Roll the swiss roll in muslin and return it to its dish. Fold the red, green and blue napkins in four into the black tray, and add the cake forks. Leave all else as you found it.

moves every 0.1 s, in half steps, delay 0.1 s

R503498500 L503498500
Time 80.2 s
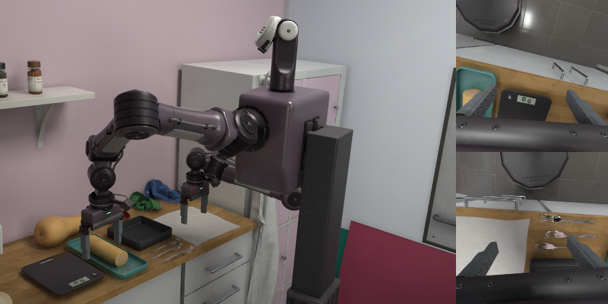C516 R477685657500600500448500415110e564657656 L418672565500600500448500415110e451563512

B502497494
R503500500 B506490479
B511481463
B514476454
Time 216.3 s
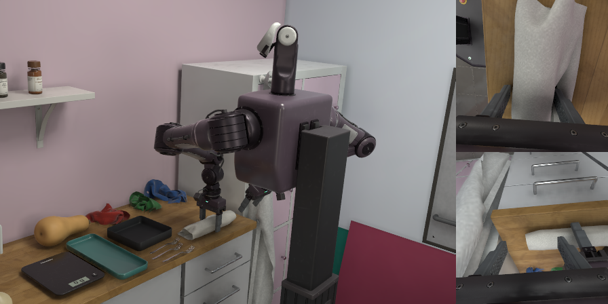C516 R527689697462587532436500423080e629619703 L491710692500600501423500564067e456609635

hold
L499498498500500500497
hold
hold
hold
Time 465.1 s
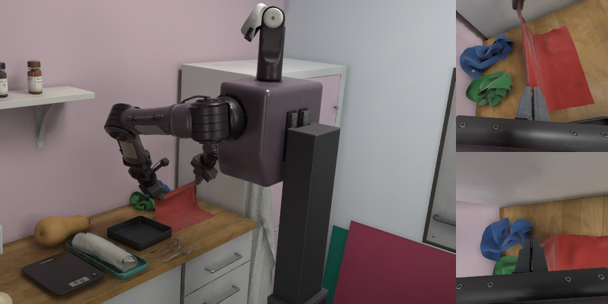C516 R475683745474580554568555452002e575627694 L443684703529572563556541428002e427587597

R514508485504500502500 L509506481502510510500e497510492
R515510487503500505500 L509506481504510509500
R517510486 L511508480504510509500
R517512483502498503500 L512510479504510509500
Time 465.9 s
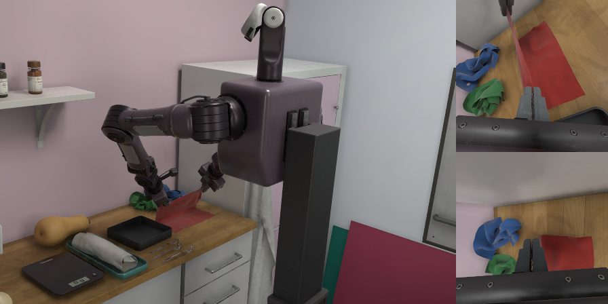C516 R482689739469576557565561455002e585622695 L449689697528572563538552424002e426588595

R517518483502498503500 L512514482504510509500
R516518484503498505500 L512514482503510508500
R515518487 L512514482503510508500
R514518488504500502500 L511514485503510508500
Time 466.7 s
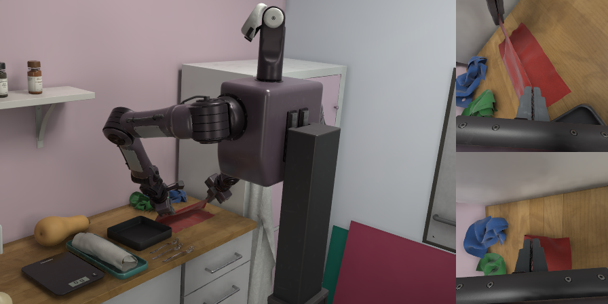C516 R488699734464573559563565457002e590620695 L455696692529572563520560422002e427590595

R509518489503500500500 L506514488503508508500
R508518490 L505514489502508506500
R507518493501500502500 L504512492501506504500
R505516494 L503510493501506504500
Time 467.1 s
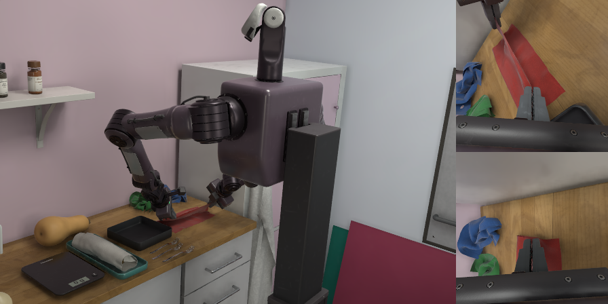C516 R490703732464572559562566458002e590621694 L456699690530572562512562422002e428592596

R504514495 L503508493501506504500
R502512496 L501508494
R502510496 L501508494501504502500
R502506496 L501506494501504502500
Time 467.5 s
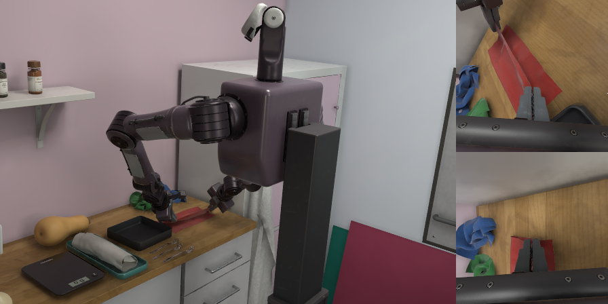C516 R491707732464572559562566458002e589622693 L457702690530573561508562422002e429593597

R502504496
R502502499 L500500497
hold
hold
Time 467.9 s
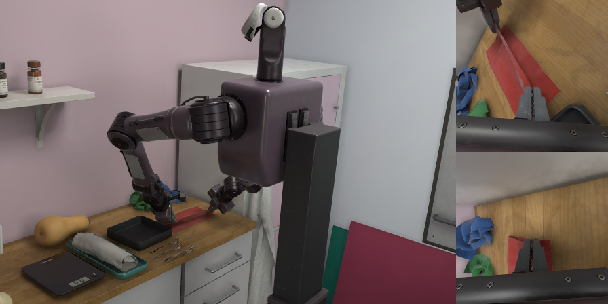C516 R491708732464572559562566458002e589622693 L457703690531573561506563422002e429594597

hold
R500498497500500500510 L499496496500500500510
R500498497500500500506 L499496496500500500506
R500498497500500500508 L499496496500500500508
hold
R500498497502500499512 L500496497501500502512
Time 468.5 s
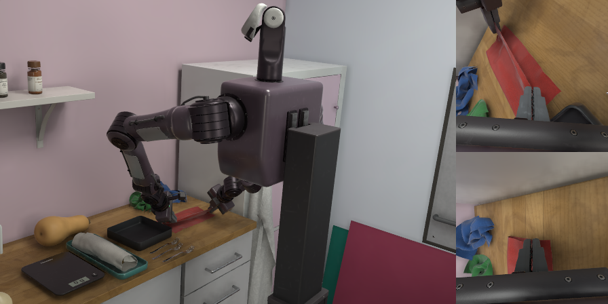C516 R491708732463572559562566458002e589622693 L457702690531573561506563422002e429594597

hold
L500496497
hold
hold
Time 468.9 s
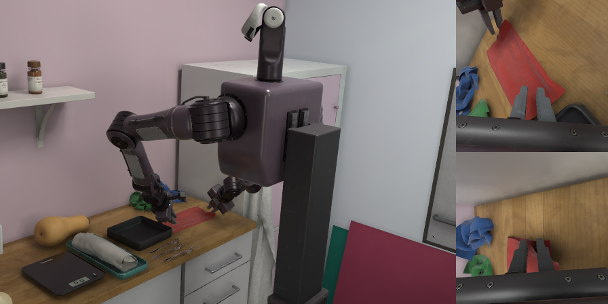C516 R491708732464572560562566458014e589623693 L457702690531573561506563423014e429593597

hold
R502496496 L499496496
R504494495 L500494493
R504490492 L499490491
R505488487 L496484488
R509484484 L496480483
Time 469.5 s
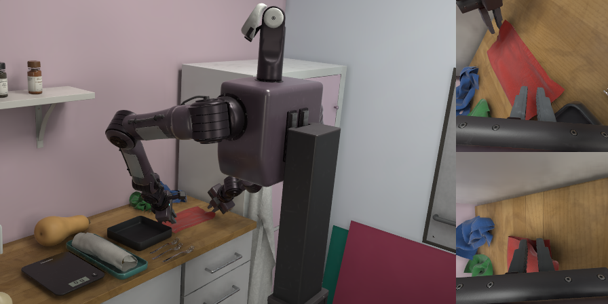C516 R491707731464572560562566458014e589622693 L457701689531573561506563423014e428592597

R512482482 L495478479
R512480482 L495478479
R511482480 L495478482
R510482483 L495480482
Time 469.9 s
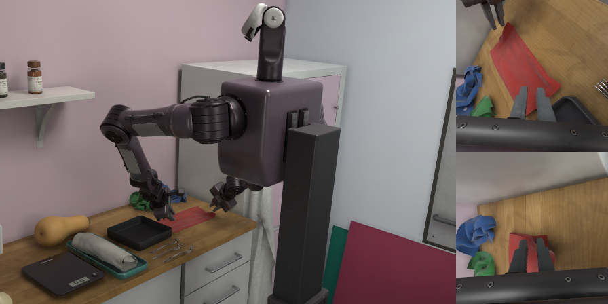C516 R493703728464572560562566458014e592620694 L456697685531573562506563423014e425588594

R509484484 L495480482
R508486487 L496484483
R505490489 L498488490
R503494493 L500494493
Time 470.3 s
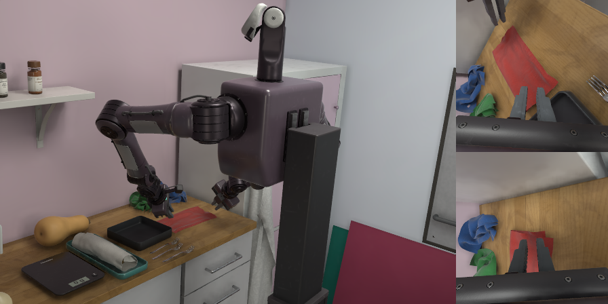C516 R496700725464572560562566458014e594617694 L454693682530573562506563423014e423584591

hold
hold
hold
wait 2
L497498495
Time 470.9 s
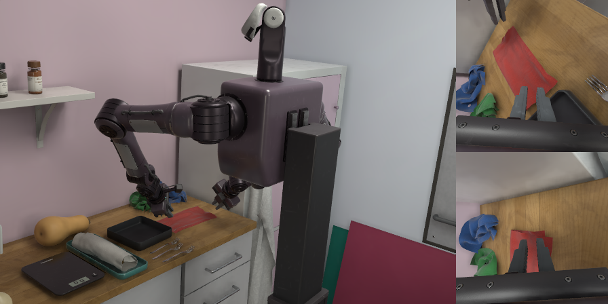C516 R496700724464572560562566458014e595617694 L454692681531573561506563423014e422583590

hold
hold
hold
R499498496e501508492
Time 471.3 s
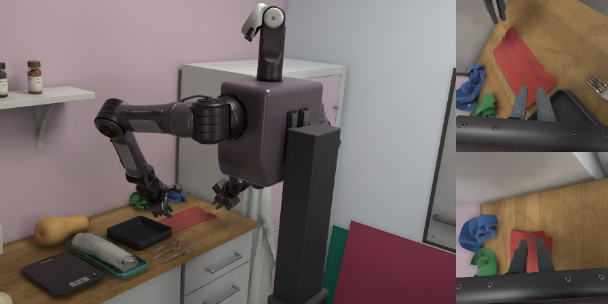C516 R496700724464572560562566458014e595617694 L454692681531573561506563423014e422583590

Re507522475
Re512532462
Re514536454
Re510538449
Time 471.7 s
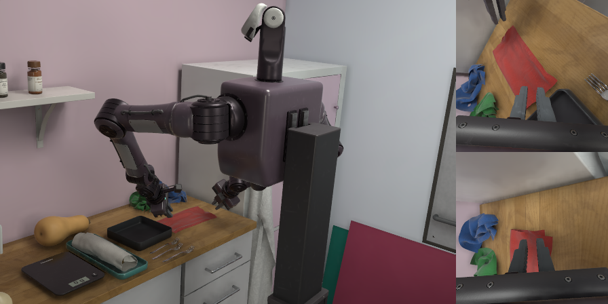C516 R496700724464572559562566458014e596621690 L454692681531573561506563423014e422583590

Re507540444
Re505540441
Re500540437
Re495538433
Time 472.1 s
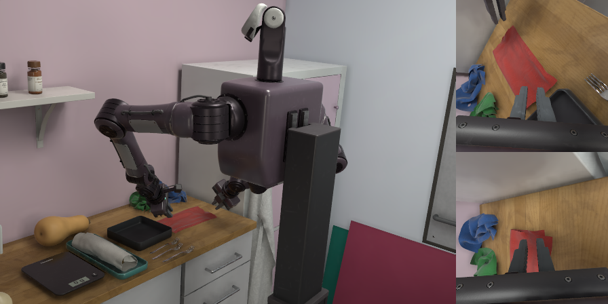C516 R496700724464572559562566458014e599629677 L454692681531573561506563423014e422583590

R502498499e494530446
Re495516472
R500498497
hold
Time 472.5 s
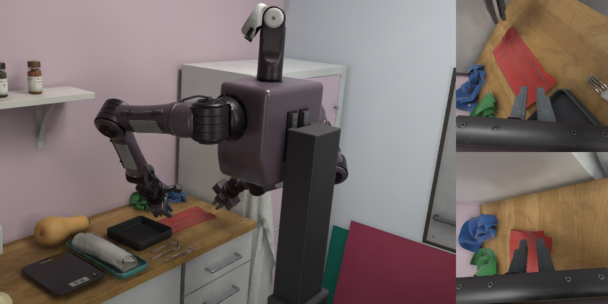C516 R496700724464572559562566458014e598635666 L454692681531573562506563423014e422583590

hold
hold
R499496498498502501500
R496492498495506503500
R493488497490510507500
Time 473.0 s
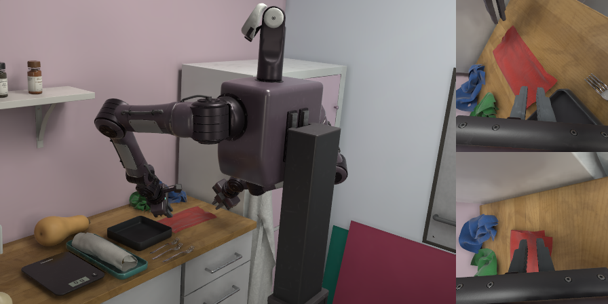C516 R496699724464572559561566457014e598635666 L454692681531573561506563423014e422583590

R492488496487514509500
R490486497484518509500
R489484498482520510500
R487482499481524511500
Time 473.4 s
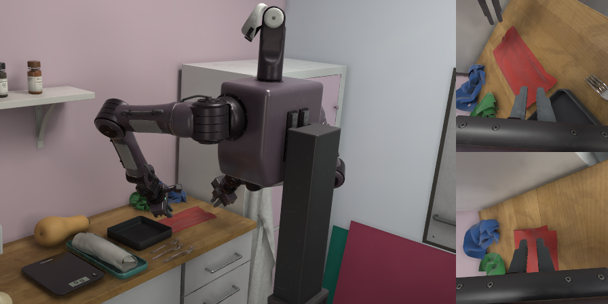C516 R493697724466576555551564443014e596637663 L454692681531573561506563423014e422583590

R489484498479524512500
R489486498479524512500
R490490500481524511500
R490494502482524510500
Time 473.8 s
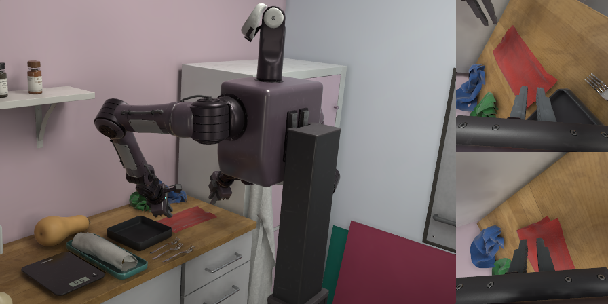C516 R491694725469581549533558425014e589642655 L454692681531573562506563423014e422583590

R492498503483524507504
R492500503483524507500
R495500506483526507507
R495504506482526505500
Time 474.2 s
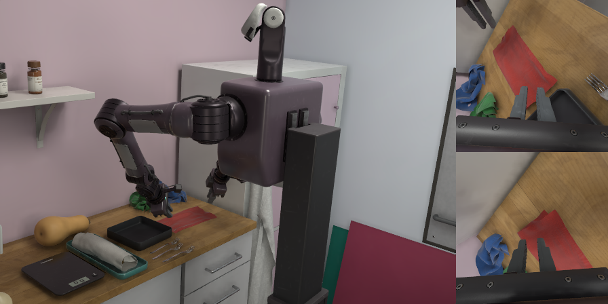C516 R489694726472586543515548414021e580646650 L454692681531573562506563423014e422583590

R493504507482528505500
R493504507481530504500
R495504506479530505505
R496506508479530505500
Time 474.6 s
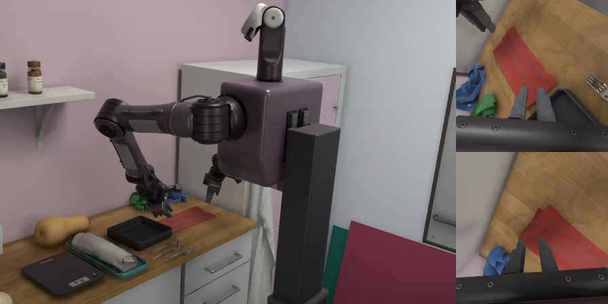C516 R487695728478591535493535406026e569649648 L454692681531573562506563423014e422583590

R494506509478532503500
R494506509478532503500
R495506506480530502505
R496506508480528502500
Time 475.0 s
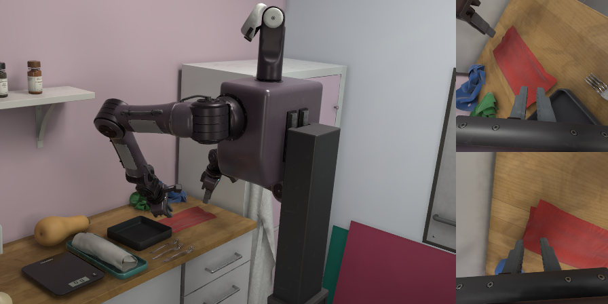C516 R486697730482595524470518406031e557649649 L454692681531573562506563423014e422583590

R496504508481528504500
R496504505482526503500
R496504505484524501505
R496504505486522500500
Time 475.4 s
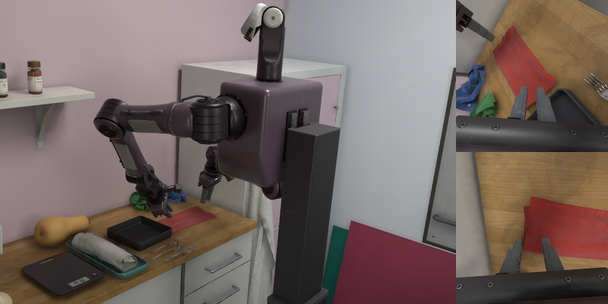C516 R484698732484598513451504413036e549648652 L454692681531573562506563423014e422583590

R496502505487520502503
R498502504490516502500
R498502501491512501500
R500500500494510499500
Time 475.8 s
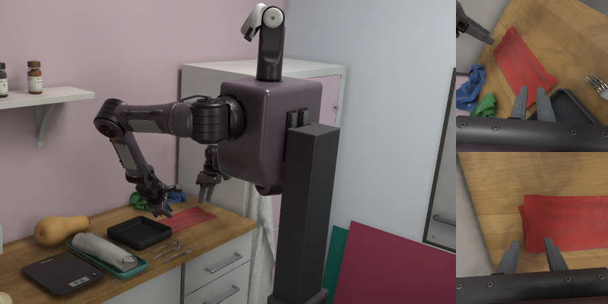C516 R483700733484599506439495421039e543646654 L454692681531573562506563423014e422583590

R500500500497506500500
R501498502498502501500
R502498499500500500503
hold
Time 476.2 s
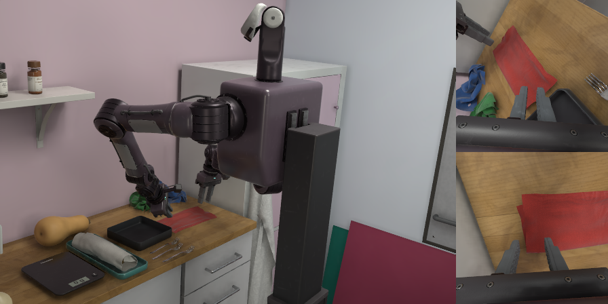C516 R483700734485599504436493424039e541645656 L454692681531573562506563423014e422583590

R502498499500500500500
R502498499
hold
hold
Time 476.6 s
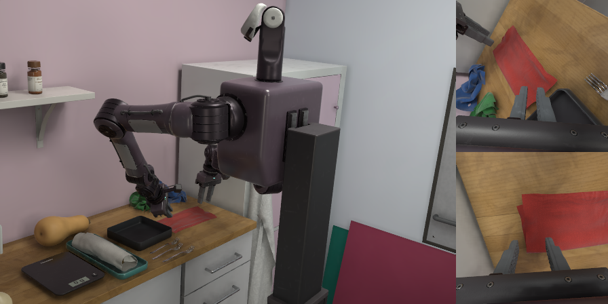C516 R483700734485599504436493424042e541645656 L454692681531573562506563423014e422583590

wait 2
L508500497498500497500
L520502498499498491500
L535504498501496487500
L548506496500494483500
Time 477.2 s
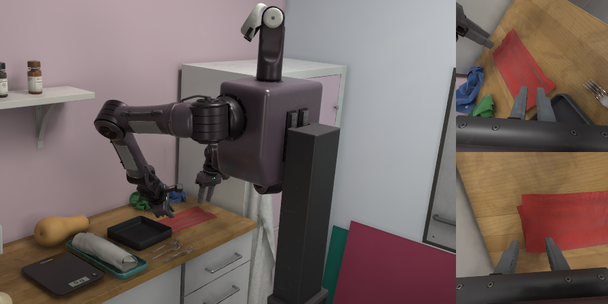C516 R483700734485599504436493424042e541645656 L456693681533572561510562422014e422584590

L559504497498492477500
L571504497499492471500
L579502498499490467500e508552487
L587500498497488461500
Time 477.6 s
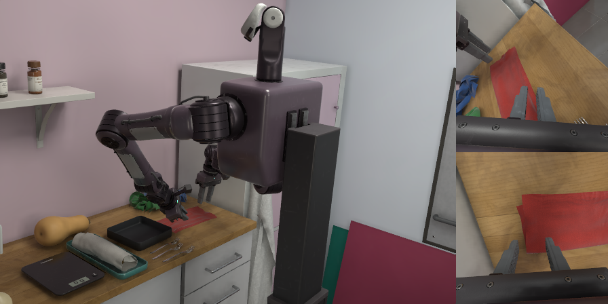C516 R483700734485599504436493424042e541645656 L470694681543565563526558423014e423591589

L591496497496486456500
L593490496495482455500e518564480
L593484496494480450500e522570472
L588480497495480447500e527570472
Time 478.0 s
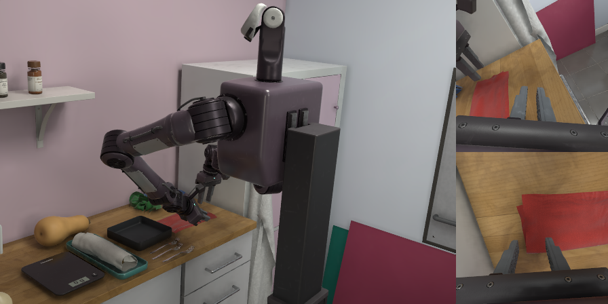C516 R483700734485599504436493424042e541645656 L490693681554551567553542426014e426604585

L583476496493478444500e531570468
L574472497491476442500e537570462
L564468497490474441500e542568459
L551468496489474439500e546566453
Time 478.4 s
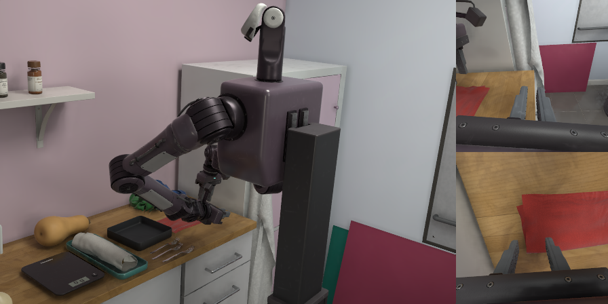C516 R483700734485599504436493424042e541645656 L508688681559530575576509436014e433620578

L538472495489472439500e550564450
L524476493489470439500e554558448
L512480489489470439500e557552443
L500486486487470440500e561546440
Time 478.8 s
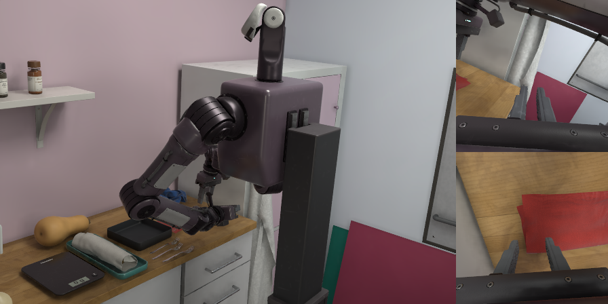C516 R483700734485599504436493424042e541645656 L515682680551510585582465455014e444633567

L490496482487468443500e561540438
L483504475487468446500e564534438
L475512468488468448500e563526436
L469518463489468449500e564518438
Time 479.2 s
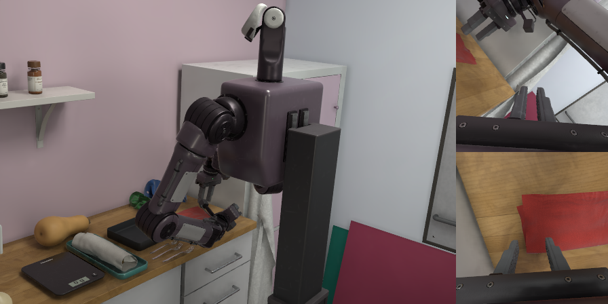C516 R483700734485599504436493424042e541645656 L512682676531502595567428479014e457642553

L466526455489468454500e562512439
L464530449489468456500e559504441
L467534445490470461500e556500444
L469536441490472465500e553496446
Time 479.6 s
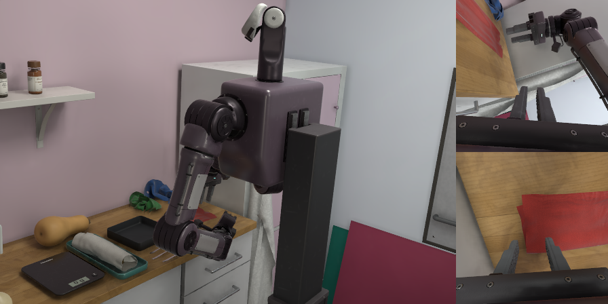C516 R483700734485599504436493424042e541645656 L504689664506504600536407501014e474645536

L469538439490474468500e550492450
L474536438489474471500e546488453
L476534438492476474500e542486459
L480532441492480479500e538486464
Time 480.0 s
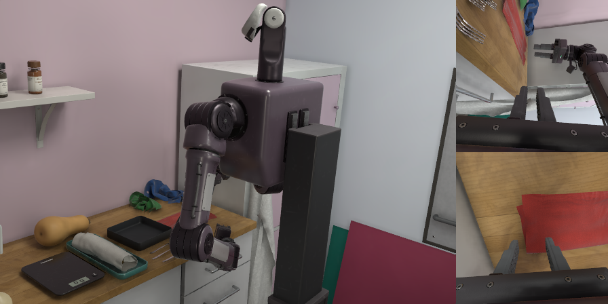C516 R483700734485599504436493424042e541645656 L498696653490511599515402512014e482643527

L483528444493482483500
L486524449494484485500
L489520456496486488500
L492514464496488491500
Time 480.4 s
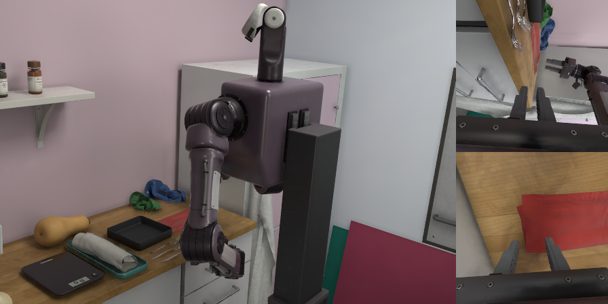C516 R483700734485599504436493424042e541645656 L494702641479518596500402518014e489640520

L494510475495492493500e517490486
L499506484498496497500
hold
L500500497
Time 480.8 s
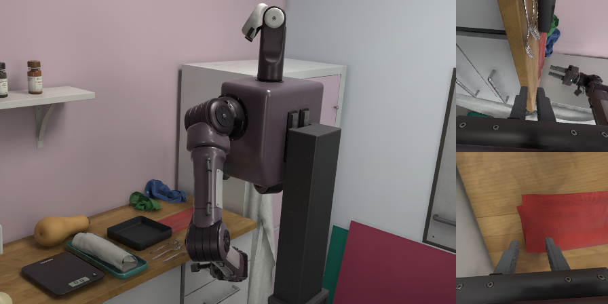C516 R483700734485599504436493424042e541645656 L493705636475521595495402520014e492638517

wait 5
L503500500
hold
hold
hold
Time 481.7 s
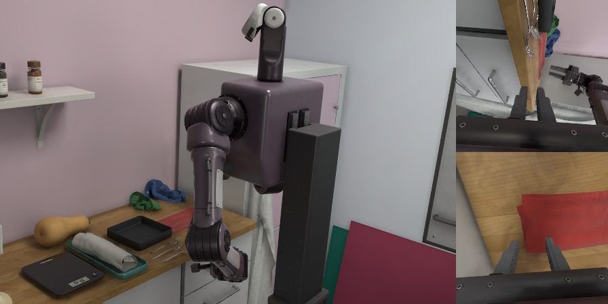C516 R483700734485599504436493424042e541645656 L494705636475521595495402520014e492638517

R502502499
R502506499
R500512497
R500518497
R502522499
